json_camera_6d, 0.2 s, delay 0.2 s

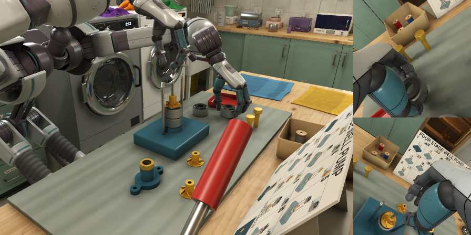R -19 -157 791, 2 91 41, 81 23 -54, 24, tips 21 36 153, 34 80 155, 9 80 154. L 187 -33 1043, -2 90 44, -81 -27 51, 50, tips 21 -23 153, 33 -93 155, 8 -93 154. Camera 1374, 1 -90 -44
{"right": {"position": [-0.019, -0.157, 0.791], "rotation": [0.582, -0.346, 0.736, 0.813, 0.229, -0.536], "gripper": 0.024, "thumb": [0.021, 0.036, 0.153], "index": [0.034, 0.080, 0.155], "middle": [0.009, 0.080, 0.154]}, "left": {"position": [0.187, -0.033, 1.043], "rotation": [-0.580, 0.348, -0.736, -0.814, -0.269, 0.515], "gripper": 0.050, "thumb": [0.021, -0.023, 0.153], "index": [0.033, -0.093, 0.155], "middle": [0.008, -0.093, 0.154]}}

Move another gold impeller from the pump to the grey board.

{"right": {"position": [-0.014, -0.104, 0.828], "rotation": [0.569, -0.359, 0.740, 0.822, 0.225, -0.523], "gripper": 0.024, "thumb": [0.022, 0.036, 0.153], "index": [0.034, 0.080, 0.155], "middle": [0.009, 0.080, 0.154]}, "left": {"position": [0.187, -0.022, 1.048], "rotation": [-0.579, 0.348, -0.737, -0.815, -0.267, 0.515], "gripper": 0.035, "thumb": [0.022, -0.049, 0.148], "index": [0.032, -0.080, 0.152], "middle": [0.008, -0.081, 0.151]}}
